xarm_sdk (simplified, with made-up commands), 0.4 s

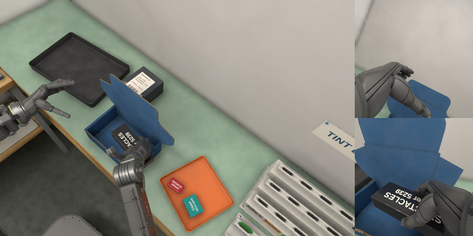R 548 -110 133, 8 56 -82, 99 -15 -1, 59, tips 12 5 105, 17 79 107, 3 75 105, -11 75 102, -23 89 85. L 484 52 362, 62 -73 -28, -78 -55 -28, 81, tips 13 10 103, 18 -89 104, 3 -89 105, -11 -90 102, -24 -88 86. Base. Camera 318 -401 981, 44 24 -87, 59 -81 7
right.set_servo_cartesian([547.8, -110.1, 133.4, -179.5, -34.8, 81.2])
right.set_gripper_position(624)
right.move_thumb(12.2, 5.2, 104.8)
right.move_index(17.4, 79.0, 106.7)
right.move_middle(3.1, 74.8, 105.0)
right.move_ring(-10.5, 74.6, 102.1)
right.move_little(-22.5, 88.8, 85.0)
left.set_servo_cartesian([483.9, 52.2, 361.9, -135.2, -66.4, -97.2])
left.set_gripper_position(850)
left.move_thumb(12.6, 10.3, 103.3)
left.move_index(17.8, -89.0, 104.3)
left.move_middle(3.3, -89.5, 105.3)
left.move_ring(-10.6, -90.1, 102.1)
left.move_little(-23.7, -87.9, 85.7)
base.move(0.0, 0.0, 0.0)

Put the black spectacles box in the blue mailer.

right.set_servo_cartesian([573.8, -39.2, 115.2, -180.4, -34.6, 86.3])
right.set_gripper_position(466)
right.move_thumb(11.0, 16.5, 104.5)
right.move_index(17.5, 79.5, 106.6)
right.move_middle(3.7, 68.9, 104.6)
right.move_ring(-10.3, 73.3, 102.2)
right.move_little(-22.4, 88.3, 85.5)
left.set_servo_cartesian([483.5, 53.2, 361.9, -134.9, -66.4, -97.5])
base.move(-0.1, 0.2, 0.0)
